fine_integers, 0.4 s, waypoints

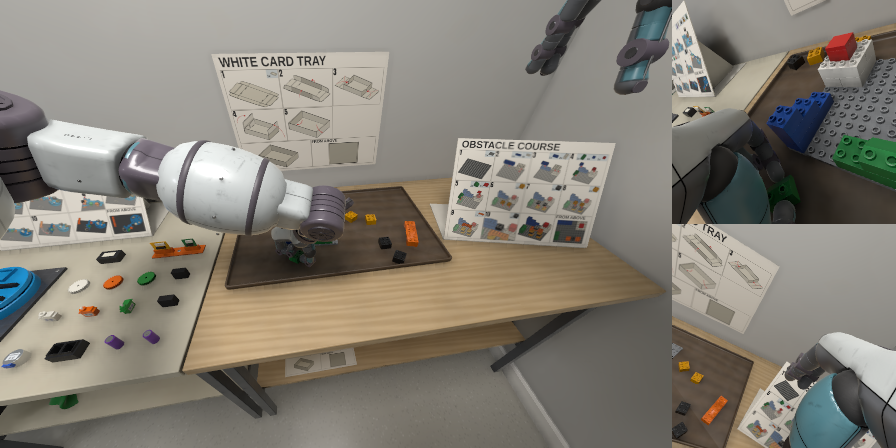R 601 -296 467, 0 0 -100, 100 0 0, 119, tips 21 -14 152, 30 130 154, 6 130 155. L 649 127 18, 0 0 -100, -49 -87 0, 13, tips 25 -34 133, 26 -80 136, 8 -55 84. Base. Head 2 41. Camera 246 3 505, 75 2 -66, 3 -100 0
60093,-29596,46722,-22205,-22216,9,11900,2128,-1358,15191,2995,12958,15361,574,13026,15451,64898,12715,1790,30408,-7877,-20,1273,2472,-3431,13294,2648,-8030,13591,848,-5458,8432,0,0,0,315,7202

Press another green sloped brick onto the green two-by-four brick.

60059,-29634,46750,-22209,-22218,3,11900,2124,-1353,15192,2996,12954,15362,572,13022,15453,66101,12053,7055,29719,-10176,3,0,2543,-4355,12956,2814,-6917,13096,848,-5459,7964,-3,52,4,308,7201
